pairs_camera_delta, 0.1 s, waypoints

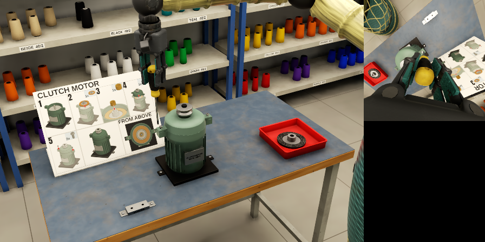R -85 -132 1219, 3 86 52, -90 -20 39, 31. Base. Camera 882, -3 -86 -52

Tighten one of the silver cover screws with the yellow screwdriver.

position x=+3 y=-1 z=+1 rotation rx=-0.8 ry=-21.0 rz=-12.7 grip=-30 | base forward=+0 left=+0 turn_left=+0.0
